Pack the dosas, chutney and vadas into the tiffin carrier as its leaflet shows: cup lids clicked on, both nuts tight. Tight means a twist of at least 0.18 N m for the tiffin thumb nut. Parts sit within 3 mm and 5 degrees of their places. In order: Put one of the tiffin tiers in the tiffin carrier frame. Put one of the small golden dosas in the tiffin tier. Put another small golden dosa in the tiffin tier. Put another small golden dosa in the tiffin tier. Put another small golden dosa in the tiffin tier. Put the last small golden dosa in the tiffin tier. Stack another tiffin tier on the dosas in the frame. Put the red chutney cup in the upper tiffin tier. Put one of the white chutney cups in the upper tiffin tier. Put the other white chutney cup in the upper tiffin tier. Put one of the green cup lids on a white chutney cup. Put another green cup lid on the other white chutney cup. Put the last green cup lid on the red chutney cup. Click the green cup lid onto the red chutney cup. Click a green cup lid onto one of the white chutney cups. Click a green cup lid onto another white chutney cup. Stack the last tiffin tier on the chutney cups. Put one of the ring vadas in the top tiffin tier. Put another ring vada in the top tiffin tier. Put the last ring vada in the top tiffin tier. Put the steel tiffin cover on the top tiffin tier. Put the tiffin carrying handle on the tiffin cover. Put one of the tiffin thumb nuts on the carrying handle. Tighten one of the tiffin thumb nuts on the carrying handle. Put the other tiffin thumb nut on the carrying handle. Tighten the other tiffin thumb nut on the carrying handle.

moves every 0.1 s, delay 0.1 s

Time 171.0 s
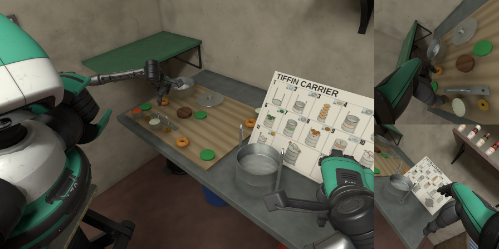C537 R556605331514592536533461586096t515488623i521606624m504606625r487607622l472604602e468599275 L456642492474595515468506405046t515495624i515412625m506456574r490460566l479461559e375601461

L460510516500494505500e477481485
L471508512500496503500e488473491
L477506510500497503500e496450496
L477506509499497503500e507426498
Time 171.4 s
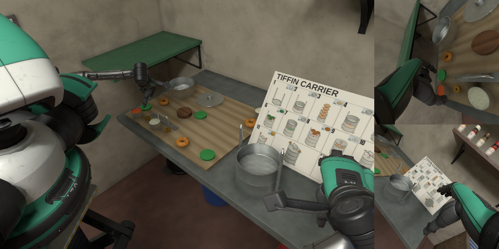C537 R556605331514592536534461586096t515488623i521606624m504606625r487607622l472604602e468600275 L439646499467594511476503403046t515495624i515412625m506456574r490460566l479461559e365591454

L477505508499496503500e522415497
L478505508500496502500e537413494
L478506508500496502500e549423492
L478506508499497502500e549441491
